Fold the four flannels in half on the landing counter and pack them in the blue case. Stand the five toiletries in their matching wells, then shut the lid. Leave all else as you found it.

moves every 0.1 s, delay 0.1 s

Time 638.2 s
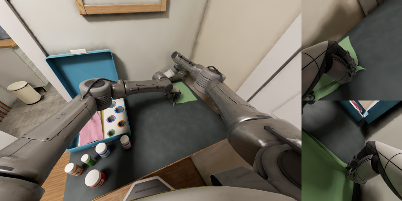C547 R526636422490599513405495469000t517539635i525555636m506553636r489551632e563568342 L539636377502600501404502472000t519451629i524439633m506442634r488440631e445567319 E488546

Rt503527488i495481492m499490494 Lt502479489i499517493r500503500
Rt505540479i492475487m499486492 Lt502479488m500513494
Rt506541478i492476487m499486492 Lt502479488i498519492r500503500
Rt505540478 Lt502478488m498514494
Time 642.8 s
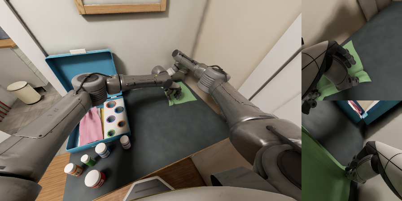C547 R527633421491599513405495470000t517541634i525553635m506552636r489551632e567567341 L537627376501600500404501472036t514476633i526423636m506424636r488424631e441561320 E488546

Rt501514495 Li500501500
Rt501513495
Rt501513495
Rt501514495 Lt500499500i499500499
Rt501514496
Rt501514496
Rt501514495
Rt501514495
Rt501513495 L500501499
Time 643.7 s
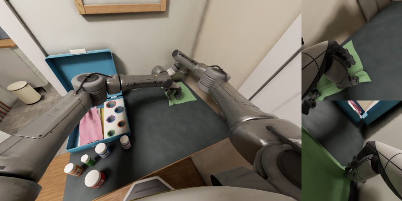C547 R527633421491599513405495470000t517541634i525553635m506552636r489551632e567567341 L537627376501600500404501472034t514475634i525424635m506424636r488424632e441561320 E488546

Rt501514495 L500503499500501499500
Rt501514495 L500505499500502499500
Rt501514495 L500507499501503500500
Rt501514495 L501510499501503500500
